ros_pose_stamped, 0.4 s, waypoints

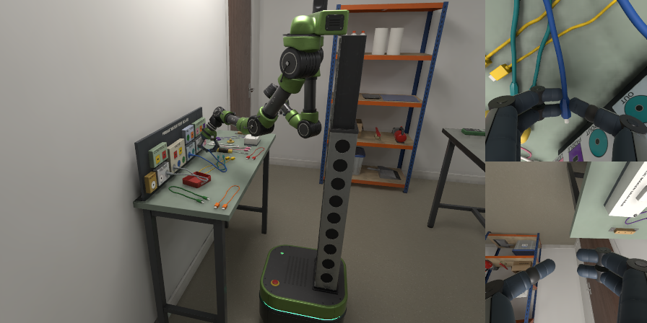R 253 -520 1053, 13 -59 -80, 98 20 1, 27, tips 0 -22 129, 12 21 131, -12 21 130. L 606 -106 908, 6 -2 -100, 87 50 4, 6, tips 0 11 127, 12 -12 129, -12 -11 130. Base. Camera -30 1507 1544, 24 -90 -37, -97 -26 0
right_pose: {position: {x: 0.2528, y: -0.5202, z: 1.0525}, orientation: {x: 0.599, y: 0.735, z: -0.197, w: 0.250}}
right_gripper: {position: 0.0266}
right_thumb: {thumb_x: 0.0000, thumb_y: -0.0224, thumb_z: 0.1294}
right_index: {index_x: 0.0115, index_y: 0.0214, index_z: 0.1305}
right_middle: {middle_x: -0.0115, middle_y: 0.0211, middle_z: 0.1305}
left_pose: {position: {x: 0.6060, y: -0.1058, z: 0.9084}, orientation: {x: 0.502, y: 0.864, z: 0.006, w: 0.029}}
left_gripper: {position: 0.0059}
left_thumb: {thumb_x: 0.0000, thumb_y: 0.0115, thumb_z: 0.1271}
left_index: {index_x: 0.0115, index_y: -0.0117, index_z: 0.1294}
left_middle: {middle_x: -0.0115, middle_y: -0.0114, middle_z: 0.1297}
base: {forward: 0.0000, left: 0.0000, turn_left: 0.000}

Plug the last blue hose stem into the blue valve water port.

right_pose: {position: {x: 0.2529, y: -0.5202, z: 1.0523}, orientation: {x: 0.599, y: 0.735, z: -0.197, w: 0.250}}
right_gripper: {position: 0.0265}
right_thumb: {thumb_x: 0.0000, thumb_y: -0.0232, thumb_z: 0.1295}
right_index: {index_x: 0.0115, index_y: 0.0217, index_z: 0.1303}
right_middle: {middle_x: -0.0115, middle_y: 0.0218, middle_z: 0.1302}
left_pose: {position: {x: 0.6028, y: -0.0727, z: 0.9663}, orientation: {x: 0.463, y: 0.886, z: 0.005, w: 0.028}}
left_gripper: {position: 0.0000}
left_thumb: {thumb_x: 0.0000, thumb_y: 0.0018, thumb_z: 0.1207}
left_index: {index_x: 0.0115, index_y: -0.0027, index_z: 0.1250}
left_middle: {middle_x: -0.0115, middle_y: -0.0020, middle_z: 0.1246}
base: {forward: 0.0000, left: -0.0001, turn_left: 0.000}
